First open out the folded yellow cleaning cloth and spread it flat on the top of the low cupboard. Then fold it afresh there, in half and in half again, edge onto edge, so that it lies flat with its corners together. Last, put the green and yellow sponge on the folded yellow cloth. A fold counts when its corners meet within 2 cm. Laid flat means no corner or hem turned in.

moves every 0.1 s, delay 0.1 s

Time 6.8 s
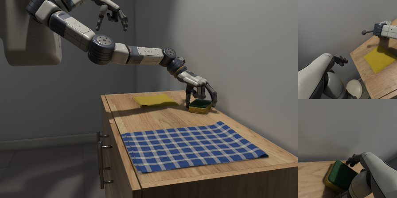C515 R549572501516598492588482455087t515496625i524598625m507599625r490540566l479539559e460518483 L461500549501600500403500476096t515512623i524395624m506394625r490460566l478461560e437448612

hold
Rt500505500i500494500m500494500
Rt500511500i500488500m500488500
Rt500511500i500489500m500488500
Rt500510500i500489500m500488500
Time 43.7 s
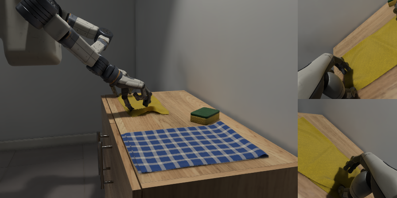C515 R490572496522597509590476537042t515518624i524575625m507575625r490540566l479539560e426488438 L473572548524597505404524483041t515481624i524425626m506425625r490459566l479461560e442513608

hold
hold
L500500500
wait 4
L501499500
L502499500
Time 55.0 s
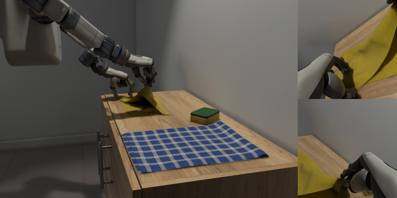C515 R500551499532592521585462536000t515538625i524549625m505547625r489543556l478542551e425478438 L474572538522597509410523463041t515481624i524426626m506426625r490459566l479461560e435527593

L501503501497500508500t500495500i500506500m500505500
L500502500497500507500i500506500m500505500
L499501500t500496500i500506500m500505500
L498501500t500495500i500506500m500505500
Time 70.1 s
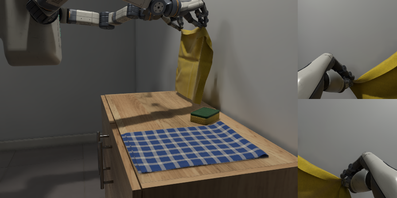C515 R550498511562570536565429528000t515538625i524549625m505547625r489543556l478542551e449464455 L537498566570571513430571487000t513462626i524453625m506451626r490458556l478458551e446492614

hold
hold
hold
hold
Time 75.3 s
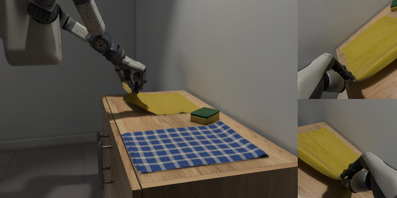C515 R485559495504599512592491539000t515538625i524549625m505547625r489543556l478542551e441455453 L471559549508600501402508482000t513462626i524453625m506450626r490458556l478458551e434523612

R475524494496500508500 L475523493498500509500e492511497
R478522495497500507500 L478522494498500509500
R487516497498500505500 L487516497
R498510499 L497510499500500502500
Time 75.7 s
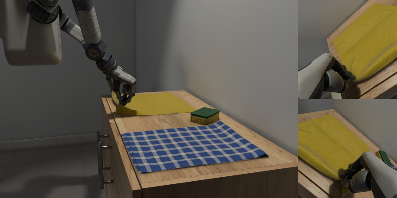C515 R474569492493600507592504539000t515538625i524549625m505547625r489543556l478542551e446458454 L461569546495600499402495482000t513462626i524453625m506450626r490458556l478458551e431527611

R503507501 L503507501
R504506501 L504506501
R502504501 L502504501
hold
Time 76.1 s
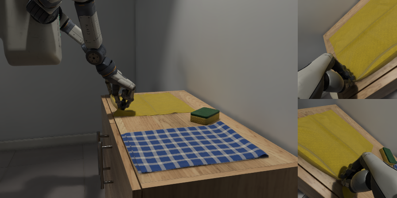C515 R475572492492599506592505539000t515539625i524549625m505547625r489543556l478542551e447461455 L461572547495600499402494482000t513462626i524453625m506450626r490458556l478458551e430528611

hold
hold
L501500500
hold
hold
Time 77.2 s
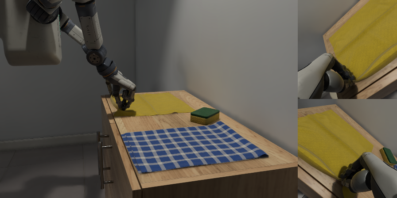C515 R475572492492600506592505539000t515539625i524549625m505547625r489543556l478542551e447461455 L462572547495600499402495482000t513462626i524453625m506450626r490457556l478458551e430528611

R499499500t501492499i501516502m502516500r500499504l500499503 L498499500t502507499i501484502m501486499r500501503l501501503
R498499499t500481500i500522501m501522500r501497507l501498507 L498499500t502519499i501475501m499476499r500502508l501503506
R498499499t500478500i500522500m501526500r500498508l501499505 L499499500t501522499i501475500m500476499r500501505l501502507
R499499500t500485500i499515498m500516500 L499499500t500516500i499483499m500485500
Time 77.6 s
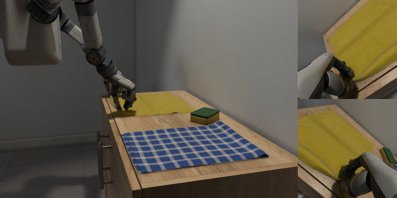C515 R475571492492600506592505539029t515524624i524569627m506568625r490540563l478540557e447460455 L461571547495600499402495482030t515475625i525432626m506430625r490459562l479461556e430528611

R499497500t500494500i499507499l500500502 L499497499i499493499m500495500r500500502
R499490499m500501500r500500502 L499489499r500500502l500500502
R499482499 L500480500
R501479500l501500501e493478508 L502477501r500500502
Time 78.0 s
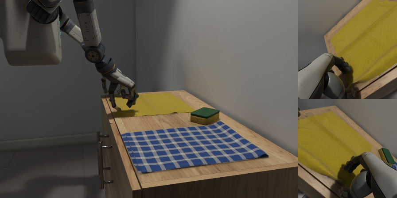C515 R474567492492600506592505539042t515518624i523576626m506575625r490540566l478540558e445456455 L460567546495600499402494482042t515482624i524425625m506425625r490459565l478461560e431527611

R504479500500500499500e492479507 L507478502r500501501
R512479499502500496500e487487498 L521482506500499498500
R520479498504500492500l500499501e482495490 L536485510501498495500
R528482497505500490500e482505484 L543490511501498494500e510484506
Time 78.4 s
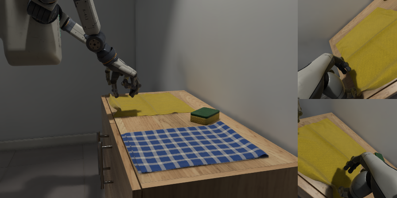C515 R478559492497600508592500539042t515518624i523576626m506575625r490540567l479540559e441450456 L467559548497600499402497481042t515482625i524425625m506425625r490460566l478461560e434524611

R532484497505500489500e484512482 L542492511501498495500
R521491498503500492500e491510488 L525495507501499497500
R507497499e497504496 L508498503
Re499500499
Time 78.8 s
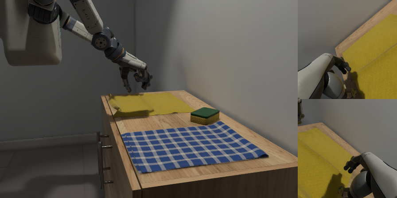C515 R489553491510599514591486539042t515518624i523576626m506575625r490540567l478539560e435454450 L481556552503600500402503479042t515482625i524425625m506425625r490460566l478461560e437518613

L500500500
hold
R499500501
R499499501501500501500
R499498501503499501500
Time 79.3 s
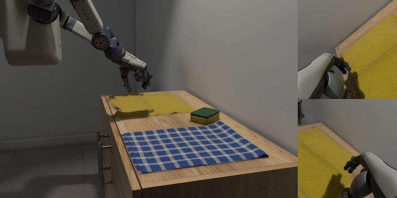C515 R489553492509599514591486539042t515518624i523576626m506575625r490540567l478539560e435453450 L481556552503600500402503479042t515482625i524425625m506425625r490460566l478461560e437518613

R499497501504499501500
R498497502505498502500e489508491
R497498502505498503500
R496500501505498504500 L500500500
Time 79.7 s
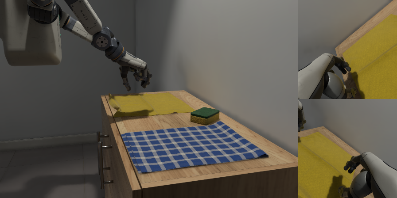C515 R488552493506597521591486540042t515518624i523576626m506575625r490540567l478539560e429457445 L481556552503600500402503479042t515482625i524425625m506425625r490460566l478461560e437518613

R496501501504498505500
R497504501502498506500e489519489
R499506500500499506500e491523490
R501508499499500505500e491526490
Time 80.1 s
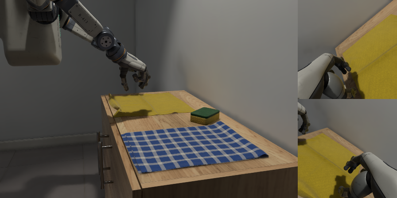C515 R486553493497597525590492542042t515518624i523576626m506575625r490540567l478539560e424467440 L481556552503600500402503479042t515482625i524425625m506425625r490460566l478461560e437518613

R504509498497500505500e496527493
R508510498495502504500e499528495
R512510498494504503500e504527498
R516507498493504501500e507524499
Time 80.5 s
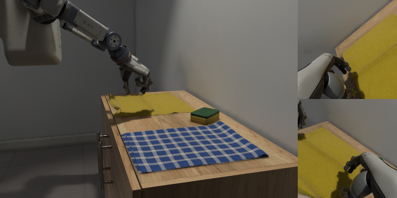C515 R489558493492598519592500540042t515518624i523576626m506575625r490540567l478539560e423479438 L481556552503600500402503479042t515482625i524425625m506425625r490460566l478461560e437518613

R519505497492505499500e510522502
R521502497491506498500
R522499497492507497500
R521496498493507496500e512513504
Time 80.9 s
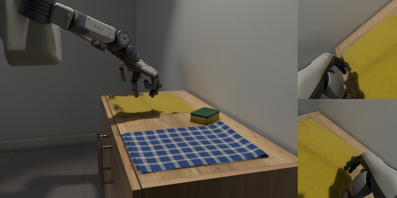C515 R498559491495600508595502532042t515518624i523576626m506575625r490540567l478539560e428488439 L481556552503600500402503479042t515482625i524425625m506425625r490460566l478461560e437518613

R518496499494506496500e511509505
R516495499496504496500e509505504
R510497499497503497500
R505498500
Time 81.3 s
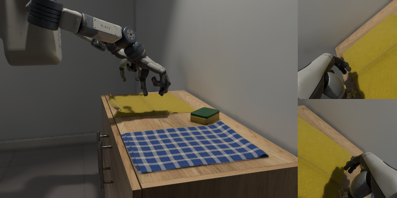C515 R505557490500600501597500526042t515518624i523576626m506575625r490540567l478539560e431490440 L481556552503600500402503479042t515482625i524425625m506425625r490460566l478461560e437518613

R502499500
hold
hold
R501513500 L508512502500499500500
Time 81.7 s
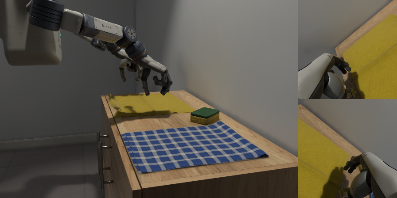C515 R506557490501600500597499525042t515518624i523576626m506575625r490540567l478539560e431491441 L481556552503600500402503479042t515482625i524425625m506425625r490460566l478461560e437518613

R502526499 L517524503499497501500
R502529500 L519529503499497502500
R501525499 L515527502500498502500
R500520499 L508523501
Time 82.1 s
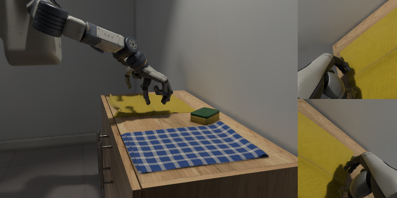C515 R507568490501600501597499525042t515518624i523576626m506575625r490540567l478539560e433496442 L488567553500600500403500476042t515482625i524425625m506425625r490460566l478461560e436521611

R501517500 L503520500
R500513500 L501515500
R500509500 L500510500
hold
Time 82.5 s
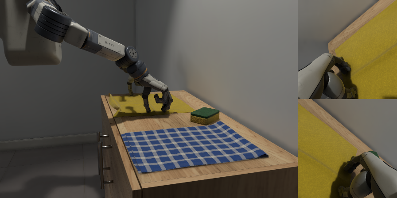C515 R507574490501600501597499525042t515518624i523576626m506575625r490540567l478539560e434498443 L489573553501600500403501476042t515482625i524425625m506425625r490460566l478461560e434523610

L499504500t500499500
hold
Li500499501
Lm500499501
R502501500 L500503501
R504502501 L503503501
R509502502 L509503503
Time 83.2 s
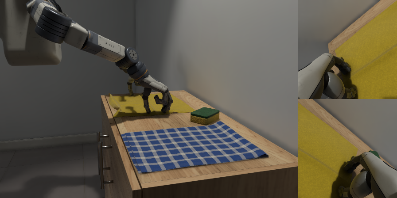C515 R507574490501600501597499525042t515518624i523576626m506575625r490540567l478539560e435499443 L490573553501600500403501476041t515482625i523426625m506425625r490460566l478461560e434523610

R513501503t500501500 L514503504
R515501504t500502500 L516503505i501497501
R516502504 L517503505i501496500e505494498
R516501504 L517504505m500498501e505494498
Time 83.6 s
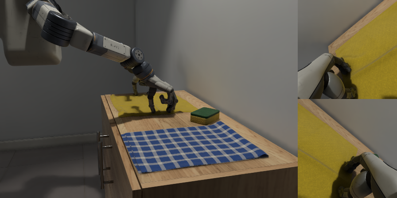C515 R513574492501600501597499525042t515518624i523576626m506575625r490540567l478539560e438502446 L496573555501600500403501476040t515482625i524427626m506425625r490460566l478461560e436522609

R515500503 L516503505i501495500
R509494502 L509496504
R503487501 L503489502m500497501
R500483500 L501483501i499500500m500499500
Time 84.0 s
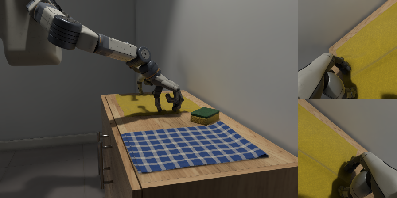C515 R517573493500600500597500525041t515519624i523576626m506575625r490540567l478539560e440503448 L501572556501600500403501476043t515482625i525423626m506424626r490460566l478461560e438520608

R500483500t500499500 L500483500i499502500m500501499
R500490500 L500490500
Li500502500
R500500500
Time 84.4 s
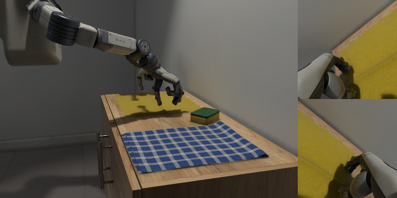C515 R517567493501600500597499525042t515518624i523576626m506575625r490540567l478539560e440501447 L501566556501600500403501475042t515481625i524425626m506425625r490460566l478461560e439518609

hold
R500501500 L500501500
R497507500e501498500 L499506499
R495513501 L498512499
R495513501 L498514499
R496513501 L499513499
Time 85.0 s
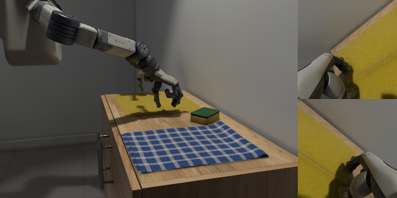C515 R516570493501600500597499525042t515518624i523576626m506575625r490540567l478539560e440501447 L500570556501600500403501475042t515481625i524425626m506425625r490460566l478461560e438520608

R498511501 L499510499
R499509500 L500508499
R500505500 L500505500
hold
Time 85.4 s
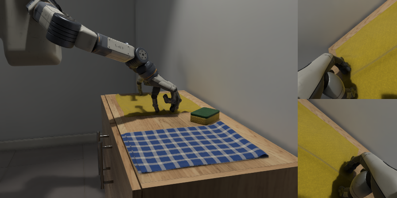C515 R515574493501600501597499525042t515518624i523576626m506575625r490540567l478539560e440502448 L500573556501600500403501476041t515482624i524425625m506425625r490460566l478461560e437521608

hold
hold
Rt500505500i500494500m500495500 Lt500495500i500505500m500504500
hold
Ri500494500 Li500505500m500504500
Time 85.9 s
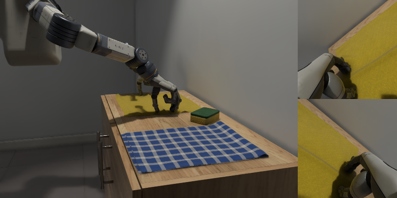C515 R515574493501600501597499525041t515518624i523575626m506574625r490540567l478539560e440502448 L500573556501600500403501476041t515481624i524426625m506426625r490460566l478461560e437521608

Rt501505500i500494500m500495500 Lt501495500i500505500m500504500
Ri500494500 Lt501495500i500505500m500504500
Rt501505500i500494500m500496500 Lt501495500i500506500m500504501
Rt500505500i500494500m500495500 Lt500494500i500506500m500504501
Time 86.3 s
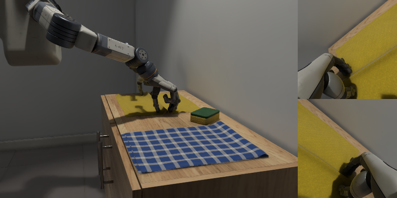C515 R515574493501600501597499525030t515522624i523567626m506568625r490540567l478539560e440502448 L500573556501600500403501476031t515478625i524432626m506431625r490460566l478461560e437521608

Rt500505500i500494500 Lt500494500i500506500m500505500
Rt500506500i500494500m500495500 Lt500494500i500506500m500505500
Rt500506499i500493499m500495500 Lt500494500i500506500m500505500
Rt500506499i500493499m500495500 Lt501493500i500506500m500505500
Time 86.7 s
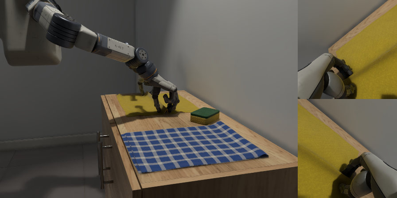C515 R515574493501600501597499525021t515526625i523560626m506563625r490540567l478539560e440502448 L500573556501600500403501476021t514473625i524438626m506437625r490460566l478461560e437521608

Rt500506500i500494500m500495500 Lt501493500i500506500m500505500
Ri500495500m500495500 Lt501492499i500506500m500505500
Rt500504500i500495500m500495500 Lt501491499i500507499m500505500
Rt501506500i500494499m500495500 Lt500492499i500507499m500505500
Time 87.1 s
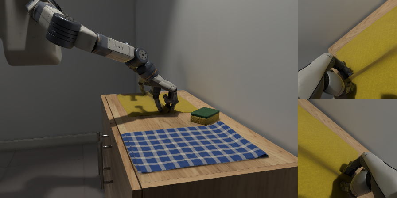C515 R515574493501600501597499525007t514532625i524552626m506556625r490540567l478539560e440502448 L500573556501600500403501476007t515467625i524446626m506443625r490460566l478461560e437521608

Rt501506500m500495500 Lt500494500i500506499m500505500
Rt501506500m500495500 Lt500499500m500505500
Rt500506500m500495500 Li499503499m500505500
Rt500507500m500496500 Lt500495499m500501499
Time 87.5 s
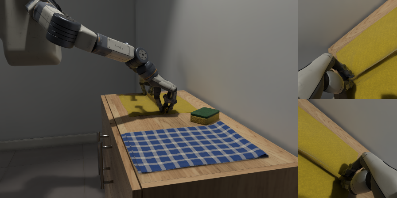C515 R515574493501600501597499525000t515535625i524548625m506550626r490540567l478539560e440502448 L500573556501600500403501476000t515463625i525451625m506449626r490460566l478461560e437521608

Rt501508498i499497499m500498499r500500499l500500499 Lt501489497i498505498m500502498l501500499
Rt501515495i498494497m499494496r500500497l501501498 Lt501483495i497507497m499504497r500500497l501500497
Rt502520493i497491497m499491495l501501497 Lt502481494i497508497m499507497
Rt502519493r500500497 Lr500500497
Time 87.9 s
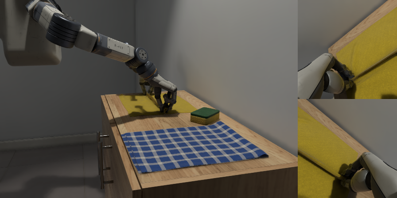C515 R515574493501600501597499525000t515537625i524548625m506549626r490540566l478539559e440502448 L500573555501600500403501476000t515462625i524452625m506449625r490460565l479461559e437521608

Rr500500497l501500497 Lr500500497l501499497
Rr500500497 Li497509496
Rr500500497l500500498 Lr500500497
Rr500500497l500500498 Lr500499497l500500498
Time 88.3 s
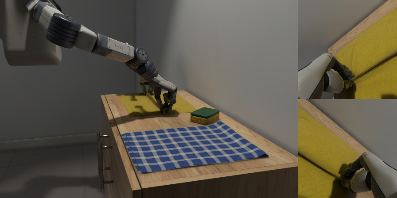C515 R515574493501600501597499525000t515537625i525548625m507549626r490540561l479539555e440502448 L500573555501600500403501476000t514462625i524452625m506449626r490460561l479460555e437521608

Rl500500498 Lm499507496l500500498
R500497500500500499500r500501497l500501498 L500498502500500499500i497508497r500499497l500500498
R500484500500500497500l500501498 L501486502501500497500l500499498e503494505
R501473500501501495500 L502474501502500495500r500499498e505489506
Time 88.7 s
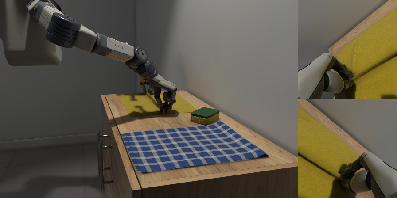C515 R515571494503600501597497525000t515537625i525548625m507549626r490540558l478540553e439501447 L500571556503600500403503476000t514461625i525452625m505449625r490459557l479460552e438520609

R502469500501501495500r500501499l500501499 L502469501502500494500e505489505
R506467501502500494500r500501499l500501499 L506467502502499493500r500499499l500499499e505488505
R511462503502499492500 L511462503502499492500r499499499
R514458504502500491500r500501499 L514458504502500491500
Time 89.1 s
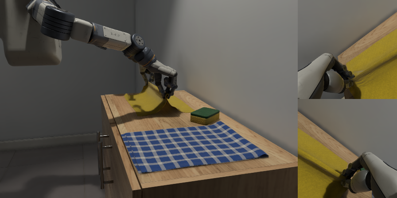C515 R517559494511599503596488524000t515537625i525548625m507549626r490541557l478541551e437497444 L503558556512599503404512475000t514462625i525452625m505449625r490458556l478459551e439516610

R515457504502500491500 L514457504502500491500
R516457505503500490500r499501499 L515457504502500491500r500499500
R516458504503500490500r499501499 L514458503503500491500e508480501
R512468503502500493500 L511468503502500493500e506483501
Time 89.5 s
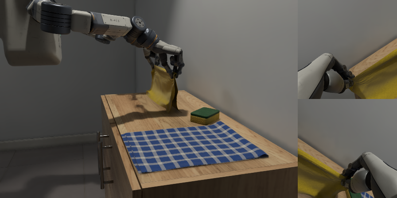C515 R526537496527596507593472523000t515537625i525548625m507549626r490542556l478542551e437493443 L510536558527596507407528476000t514462625i525452625m505449625r490457556l478458551e444507611

R506485502 L505486501
R502497501500500499500
L500501500
hold
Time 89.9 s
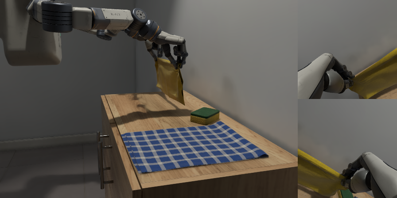C515 R527533497530595507592469523000t515537625i525548625m507549626r490543556l478542551e437493444 L512532559530595507408530476000t514462625i525452625m505449625r490457556l478458551e444505611

hold
hold
hold
hold
